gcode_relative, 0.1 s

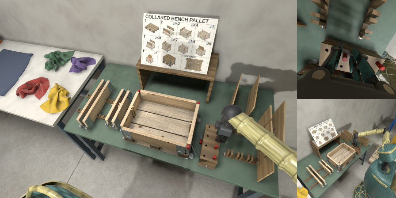R 623 -427 108, 0 0 -100, -99 13 0, 28. Base. Camera 139 -233 1062, 57 22 -79, 22 -97 -11

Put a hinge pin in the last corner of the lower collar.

G91 G1 X-0.2 Y-0.1 Z-0.4 A0.0 B0.0 C0.0 S10.0
